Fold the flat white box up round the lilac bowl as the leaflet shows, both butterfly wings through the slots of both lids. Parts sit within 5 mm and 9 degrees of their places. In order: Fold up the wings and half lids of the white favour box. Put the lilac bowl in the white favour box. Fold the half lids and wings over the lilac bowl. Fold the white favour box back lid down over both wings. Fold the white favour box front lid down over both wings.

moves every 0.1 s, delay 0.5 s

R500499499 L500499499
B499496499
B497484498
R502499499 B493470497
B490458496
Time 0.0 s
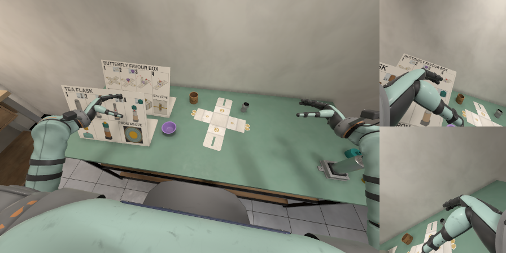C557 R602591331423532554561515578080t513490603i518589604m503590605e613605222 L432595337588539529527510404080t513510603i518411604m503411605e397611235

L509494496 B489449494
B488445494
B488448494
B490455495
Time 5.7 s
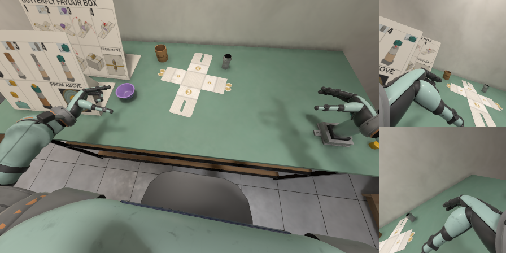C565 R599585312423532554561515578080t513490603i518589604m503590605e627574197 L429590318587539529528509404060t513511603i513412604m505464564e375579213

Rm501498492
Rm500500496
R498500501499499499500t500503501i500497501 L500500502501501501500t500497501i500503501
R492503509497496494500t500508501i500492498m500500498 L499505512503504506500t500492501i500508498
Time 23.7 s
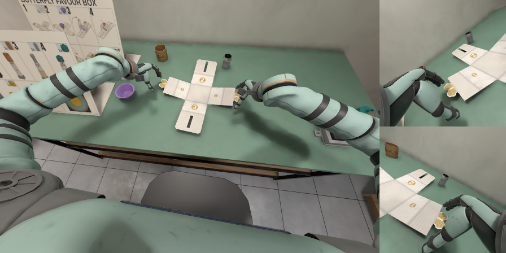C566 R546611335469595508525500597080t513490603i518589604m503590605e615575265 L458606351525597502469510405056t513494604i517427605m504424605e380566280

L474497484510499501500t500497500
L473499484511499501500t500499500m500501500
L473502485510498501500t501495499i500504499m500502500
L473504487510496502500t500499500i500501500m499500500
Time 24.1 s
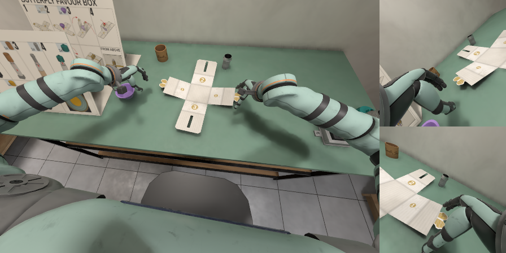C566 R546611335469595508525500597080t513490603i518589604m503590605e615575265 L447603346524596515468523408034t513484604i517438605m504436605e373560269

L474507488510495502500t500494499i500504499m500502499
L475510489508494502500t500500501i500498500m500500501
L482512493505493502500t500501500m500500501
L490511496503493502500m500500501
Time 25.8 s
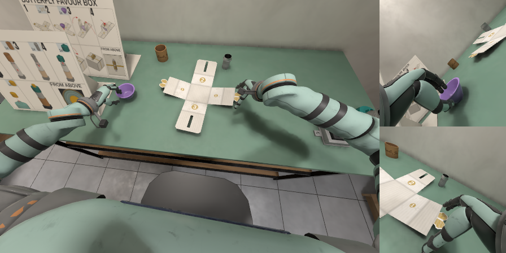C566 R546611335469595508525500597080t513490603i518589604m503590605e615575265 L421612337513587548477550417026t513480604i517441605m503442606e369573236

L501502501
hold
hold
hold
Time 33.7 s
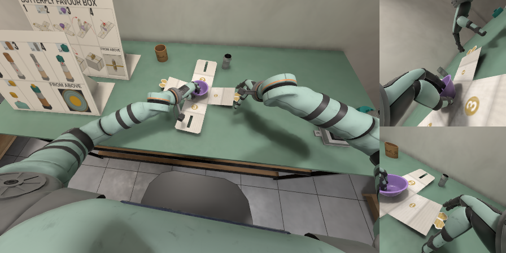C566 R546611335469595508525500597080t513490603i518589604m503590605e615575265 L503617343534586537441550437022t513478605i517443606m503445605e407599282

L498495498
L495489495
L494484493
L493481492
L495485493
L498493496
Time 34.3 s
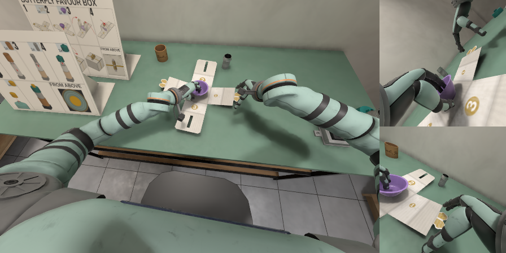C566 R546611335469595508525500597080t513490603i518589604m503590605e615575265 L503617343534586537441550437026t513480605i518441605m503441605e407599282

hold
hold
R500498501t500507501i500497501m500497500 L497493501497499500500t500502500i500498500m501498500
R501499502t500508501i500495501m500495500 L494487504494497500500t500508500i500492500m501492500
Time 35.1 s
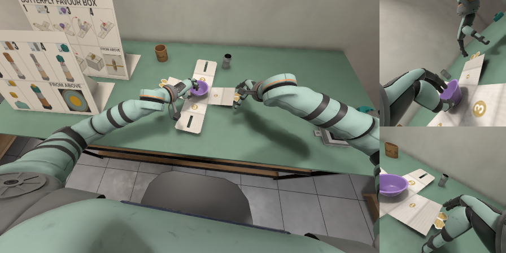C566 R546611335469595508525500597080t513490603i518589604m503590605e615575265 L500610340534586537441550437026t513480605i518441605m503441605e403596282

R501498503t500499500i500499500m500498500 L474493516489493500500
R501498503t500498500 L474495516489493500500
R501499503 L474498516489493500500
R501499502 L474500516490493500500
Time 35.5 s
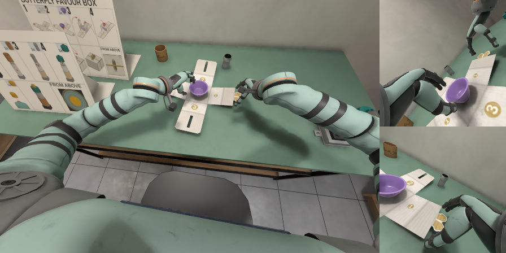C566 R547612337469595508525500597073t513498604i518583605m503584605e614575266 L493605345533591527447541426054t512494605i518427605m503427606e399588287

R501499501 L475502516490492501500
L476505514489492501500
L478509511489492501500
R500498499 L481512509489492501500
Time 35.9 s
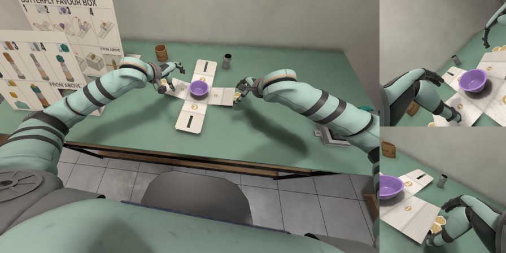C566 R547612339469595508525500597070t513499605i518581605m503582605e614575266 L482603352531594514456527414071t512503605i518419605m504419606e394580289

L489512504492493501500
L496511500495495501500
L499506498497497501500
L500501498
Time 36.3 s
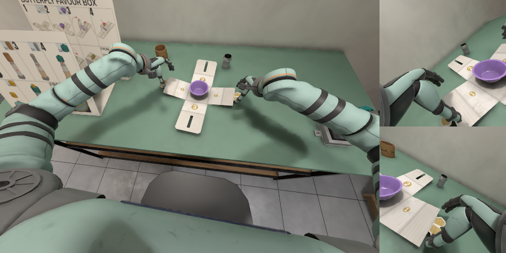C566 R548612340469595508525500597071t513498605i518581605m503582605e614575266 L471605359530596501466512407072t512503605i518419605m504419606e392575290

hold
hold
hold
hold
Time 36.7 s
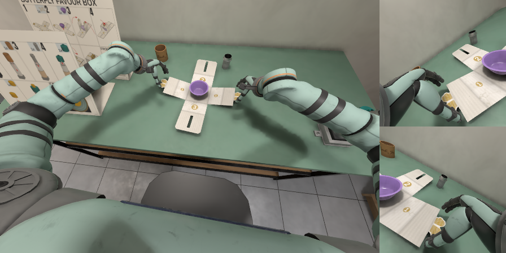C566 R548612340469595508525500597071t513498605i518581605m503582605e614575266 L467611360529595493475500403072t512503605i518419605m504419606e393575290

L501498499
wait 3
R503502499500502502500 L497502500499498498500
R506505499500504504500 L494506502498495496500
R507508498500504505500 L494509502498496496500
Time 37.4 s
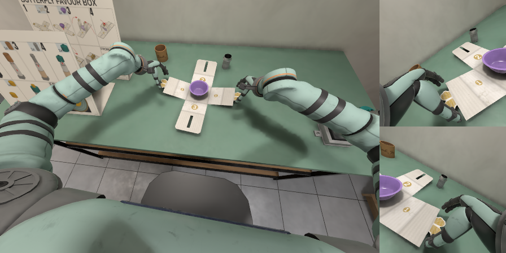C566 R548612340469595508525500597071t513498605i518581605m503582605e614575266 L467611360528596493475500403072t512503605i518419605m504419606e393575291

R505509498500502505500 L495510501498498496500
R503510499501501504500 L497510500499499496500
R502510499502500504500 L498511500499499496500
R501510499501500504500 L500510499499500496500
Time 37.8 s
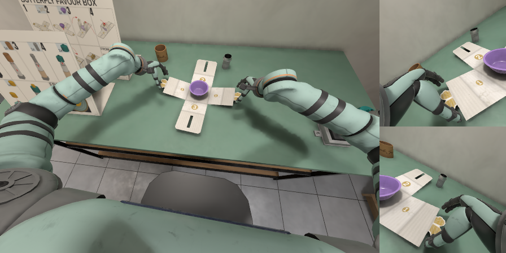C566 R549613340466594509528501596071t513498605i518581605m503582605e615576265 L466613361532595492479499402072t512503605i518419605m504419606e393576290

R499509499501500504500 L502508498499500496500
R494504500 L506504497
R490499501 L510498497500500499500
R490491502500500501500 L509490497500500498500
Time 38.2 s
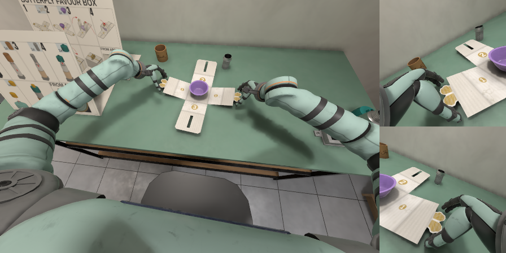C566 R550617340461591510530502595071t513498605i518581605m503582605e615578262 L464617361537593491481498402072t512503605i518419605m504419606e392578288

R492484502500500502500 L508483497499500496500
R492480501501500503500 L507480497499500495500t500498501i499503501m500501500
R492478500501500503500 L508479496499500494500t500492501i499506501m500503500
R491478501501500504500 L509478496498500492500t501486501i499509501m500505500
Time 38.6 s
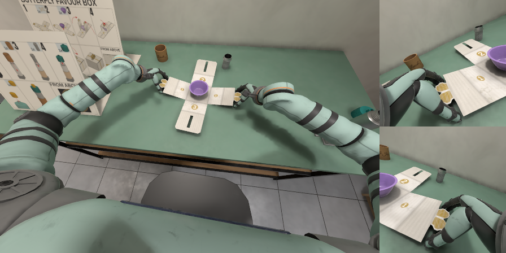C566 R548621340457589511530502596071t513498605i518581605m503582605e615581260 L466620361541591490481497402072t512503605i518419605m504419606e393581287

R490479502502500505500 L510479497497500490500
R486483503502500506500e496497507 L513483496497500488500t500506498i500495499m500497500
R484486503502500507500 L516486495497500488500
R486488503502500506500 L514488495497500489500
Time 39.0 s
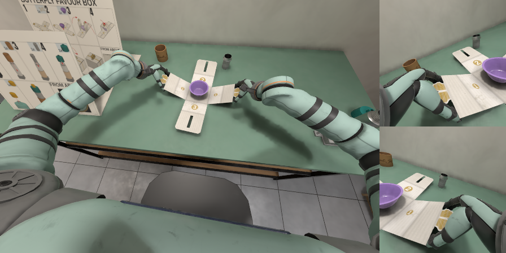C566 R544613341453588512530503595071t513498604i518581605m503582605e614580263 L471613360547587488480498402068t512502606i518421606m504420606e393579288

R489490502501500505500 L511491496498500491500
R494494500 L507495497499500495500
R498497499
L500498499
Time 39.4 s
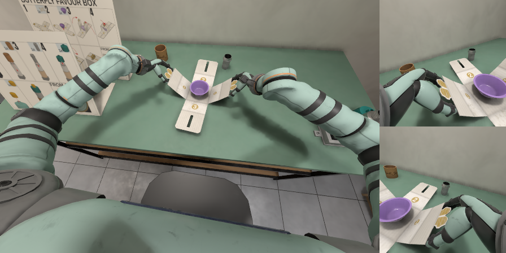C566 R539606343447584514529503596071t513498604i517581605m503582605e613579266 L476606358560579485480496402059t513495606i517424606m504421606e393579288

hold
R500499499t500497500i500503500m500502500 L500498499
R499499501498503501500t500492499i500508499m500508500 L503497498
R497498503496506501500 L506496497
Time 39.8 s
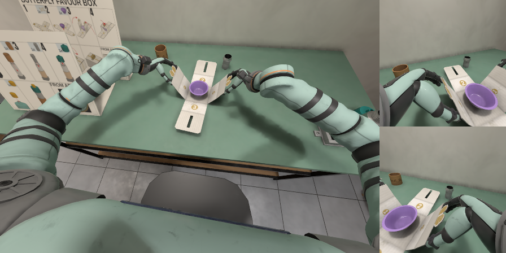C566 R535603344442580515529504596071t513498604i517581605m503582605e611579267 L480603357568572483480496402070t512502604i517419605m504418606e395581288

R494496504497505500500 L508494497
R491494505499501500500 L509493497
R488492505502496500500 L510494496
R487491505506493499500 L511495496500500499500
R486491504509489498500 L511496496499501499500
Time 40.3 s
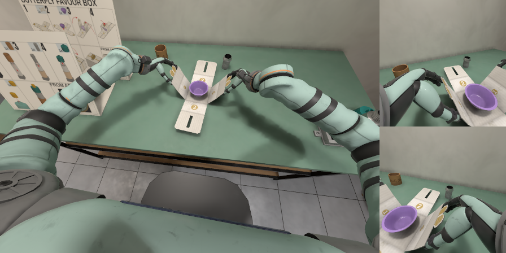C566 R534603344442580515531505595077t512495604i518585605m503584605e610579268 L480603357568572483480496402071t512502604i517419605m504418606e395581289

R485491504512486497500 L510498496499501499500
R485490503515484497500 L509499497499500499500
R485490501517483497500 L508500497498500498500
R486490500518481497500 L507502497498500498500
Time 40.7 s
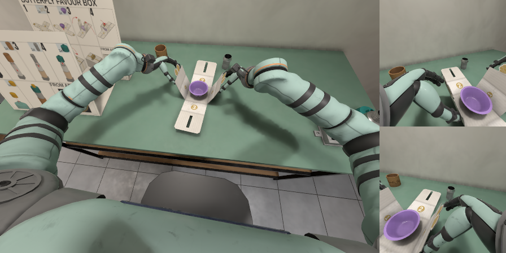C566 R530601347442580514531505595080t512490603i518589604m503590605e606579273 L485601356568572483480496402071t512502604i517419605m504418606e397581290

R486490499520479496500 L506503497498500498500
R486490498521478495500 L505503498497499498500
R486491497520478495500 L505503498497499498500
R486492496520479495500 L505503498498500498500
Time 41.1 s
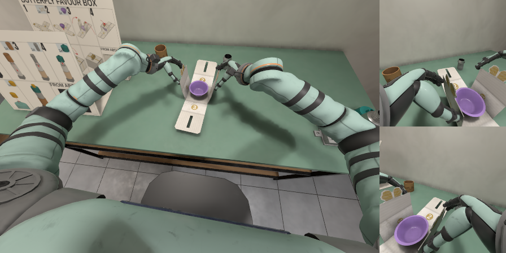C566 R524598349442580517512489599080t512490603i518589604m503590605e605579273 L488600355568570481479495402071t512503604i517419605m504418606e399581291

R486492494521479495500 L505504498498500498500
R487493493521479494500 L505504498497500499500
R488495493520479493500 L504503498497500499500
R490496493520480493500 L503503498498500498500
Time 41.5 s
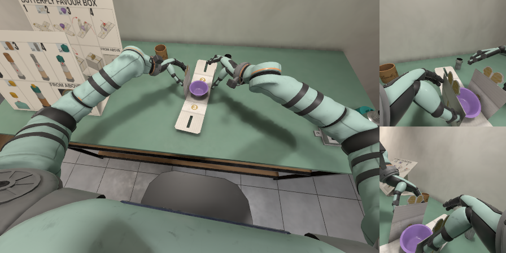C566 R517594349442578522476457587080t512490603i518589604m503590605e606576274 L491602354571567479479491403071t512503604i517419605m504418606e401583292

R491496493519481494500e489460517 L503503498498500498500
R492498494516483494500 L503502498i501499500
R493499494513485494500 L503501498499500499500
R495499496511488495500 L503500498
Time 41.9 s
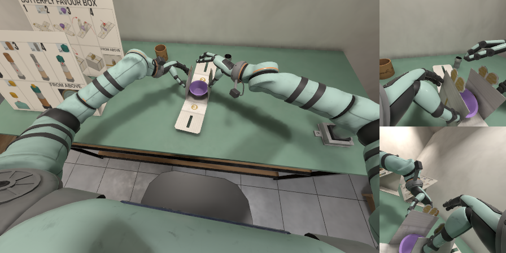C566 R511592347440576527451439562080t512490603i518589604m503590605e607567277 L493604354573565476479488403071t512503604i517419605m504418606e402585292

R496499497508490496500 L502500499
R496500498505493497500 L502499499
R497499499503496498500
R499499499502498499500
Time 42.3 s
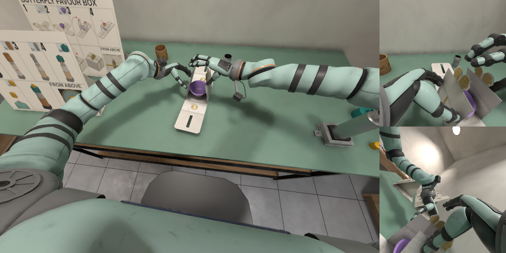C566 R507591345439573532432432526080t512490603i518589604m503590605e604550284 L495606353574562474479486403071t512503604i517419605m504418606e403586292

hold
hold
R500498499
hold
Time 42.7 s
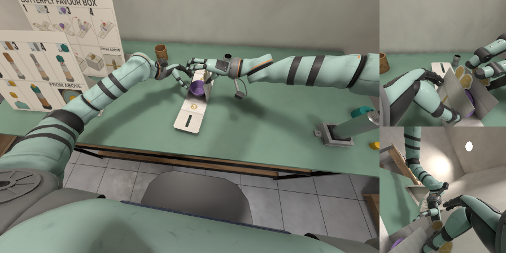C566 R505591344439573532425435506080t513490603i518589604m503590605e600544287 L496607353575561474479485403071t512503604i518418605m504418606e404586292

hold
R500499500499503496500t500505501i500495501m500494500
R499500501498506492500t500511501i500489501m500489500
R498501502498506487500t500512501i500488501m500488500
R496502502498505483500t500511501i500488500m500488500
R496503501498506478500t500497500i500489500m500488500
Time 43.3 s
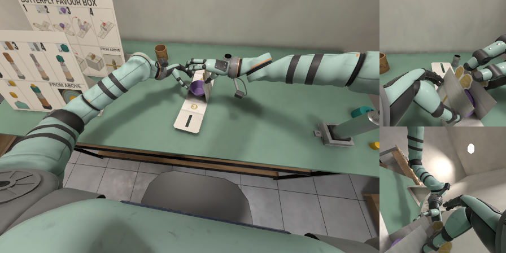C566 R505591344439573532424435504080t513490603i518589604m503590605e599544287 L496607353574561474479485403071t512503604i518418605m504418606e404586292

R496504501500507475500i500489500m500488500
R497504502502507475500i500488500m500488500
R499504502503508476500t500501500i500495500m500494500
R501502501506508478500t500513501i500496499m500499499
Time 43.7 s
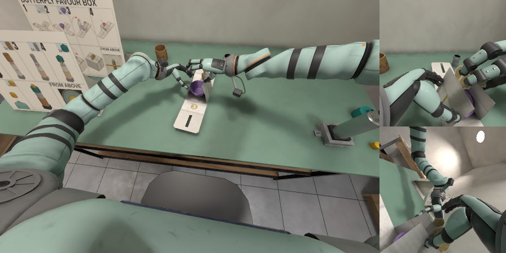C566 R504593346457583534414450512064t513500605i517576605m503577605e595535289 L496606353574561474479485403071t512503604i518418605m504418606e404586292

R501501499508506482500t501528499i500490497m500496498
R500502498510504487500t502539495i500481495m500491497
R500501497511502492500t502535492i500481494m500490497
R501500497512501495500t502526491i499481495m500487498
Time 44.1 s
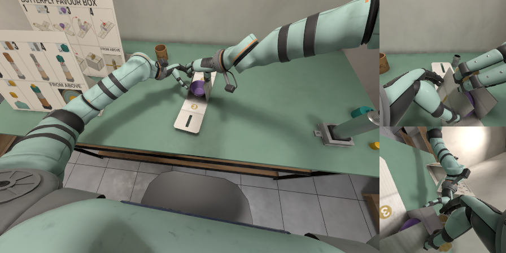C566 R505596347493592538404484522056t513495604i517564606m503564605e578515292 L496607353575561474479485403072t512503604i518418605m504418606e404586292

R501499497512501496500t501512495i499484496m500488499
R500499497512500497500t500498500i500494500m500492500
R499499497511500497500t500493502i501498501m500496501
R500499498509500497500t500490503i501503502m500501502
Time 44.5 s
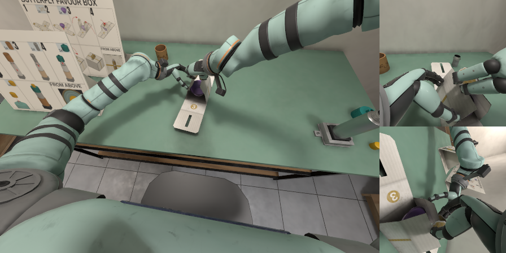C566 R506597348515585551404500528013t514528603i518550602m503557603e571512292 L496607353575561474479485403072t512503604i518418605m504418606e404586292

R500499498507500498500i500502502m500500502
R500499498505500499500t500496501i500500501
R501499498504500499500t500500501m500498501
Rt500503500i500498500
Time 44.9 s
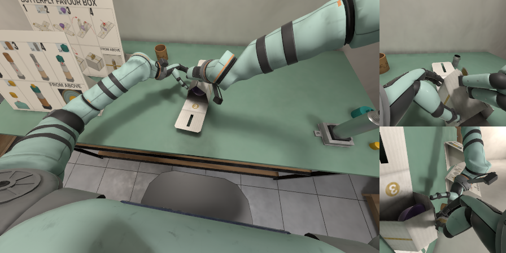C566 R505597347519575564404500528001t513531601i517543602m503547602e574516293 L496607353575561474479485403072t512503604i518418605m504418606e404586292

Rt500502500
Rm500499500
hold
Rt500501500i500499500m500499500
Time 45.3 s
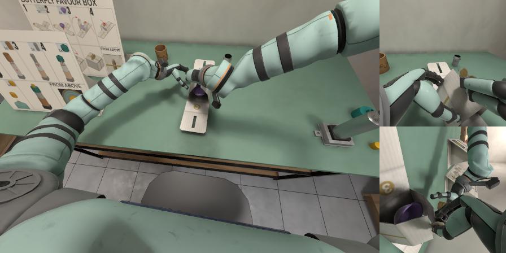C566 R505597347521567571404500529011t513522604i517546604m503547605e574520294 L496607353575561474479485403072t512503604i518418605m504418606e404586292

Rt500502500i500498500m500498500 L500498499
R500500499501500500500t501509498i500494498m500496499 L494498501
R500501499502500500500t502517495i499489496m500494497 L487497503
R500502498503500500500t502518494i499489495 L484496503
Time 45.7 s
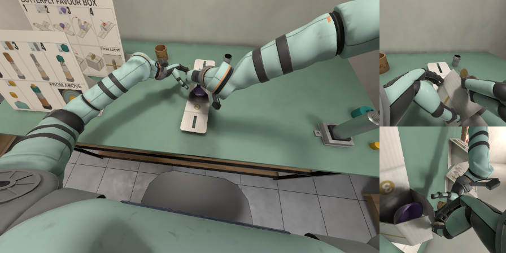C566 R505597347522567571404500529010t513523604i517545605m503546605e574520294 L496607353575561474479485403072t512503604i518418605m504418606e404586292

R500503498504500500500t501513496i499492497m501494498 L484496504499499500500
R501505499505500500500t500507498i500494498m501496499 L481498506497499501500
R501507499506500500500t500505499i500495499 L479500508496499502500
R501509499507500500500t500503499i500497499m500499499 L481502513497500502500
R501509499507500499500t500502499i500498499 L485504517498501502500
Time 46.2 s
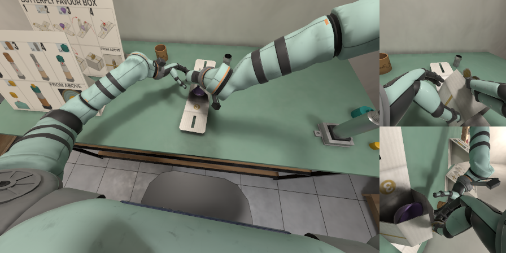C566 R505597347522566572404500529003t513527604i517542604m503544605e574521295 L493606354574561474479485403072t512503604i518418605m504418606e402586291

R501509499507500499500t500501500i500499500 L491506520500502502500
R501509498507500500500t500501500i501500500m500500501e498517503 L495507522501503502500
R501508498507500500500t500499500i500501500 L499507523502505501500
R501507499506500500500t500501500m500499500 L503508524504506501500
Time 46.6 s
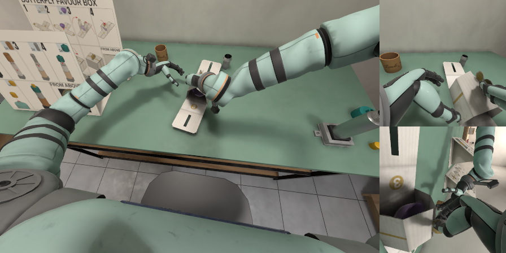C566 R505600347522560577404498529000t513529603i517540604m504542605e575527296 L484606357574561473480481404072t512503604i518418605m504418606e399583291

R501505499504500500500t500500501 L508509524505507500500
R501503498503501500500i500500501m500499500 L511509523506507500500
R501502498 L515508521508508500500
R501500499501500500500m500499500 L517508520508509499500
